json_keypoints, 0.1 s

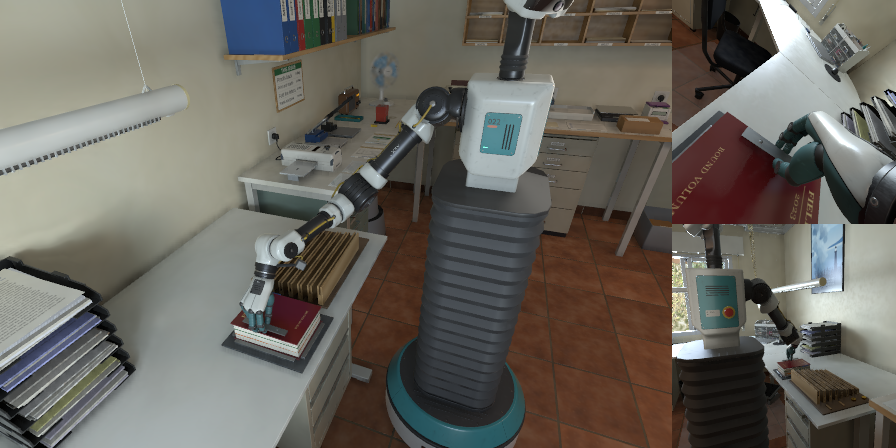R 507 -519 93, 3 0 -100, 100 5 3, 14, tips 15 32 124, 23 62 125, 6 61 125, -10 41 57, -21 39 53. Base. Camera 1108 -7 864, -78 -36 -51, -40 92 -4
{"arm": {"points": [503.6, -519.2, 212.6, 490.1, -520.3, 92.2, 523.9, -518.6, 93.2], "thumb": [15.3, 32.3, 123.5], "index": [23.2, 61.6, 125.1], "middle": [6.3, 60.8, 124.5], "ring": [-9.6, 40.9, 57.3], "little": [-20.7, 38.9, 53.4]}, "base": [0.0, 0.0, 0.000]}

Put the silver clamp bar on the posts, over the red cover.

{"arm": {"points": [503.7, -519.2, 208.4, 497.0, -520.0, 88.2, 517.2, -519.1, 88.8], "thumb": [16.0, 40.8, 121.2], "index": [22.6, 57.6, 124.0], "middle": [6.0, 55.7, 122.5], "ring": [-9.8, 40.6, 57.8], "little": [-20.6, 39.7, 53.3]}, "base": [0.1, 0.0, 0.000]}
